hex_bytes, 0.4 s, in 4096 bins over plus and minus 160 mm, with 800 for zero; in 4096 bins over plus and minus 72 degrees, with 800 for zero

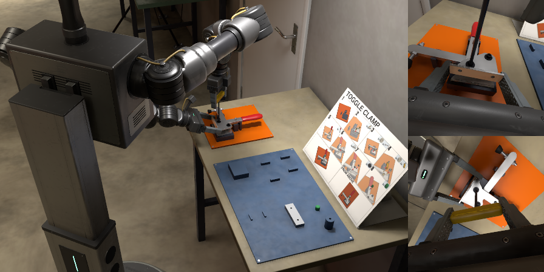R 37 1054 1570, 0 100 1, 45 -1 89, 79. L 22 1163 1554, 88 41 25, 27 0 -96, 85. Camera 2086, -1 62 79, 100 2 0

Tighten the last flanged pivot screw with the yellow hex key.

8117FD802801806CEC74F80080180080080080045D
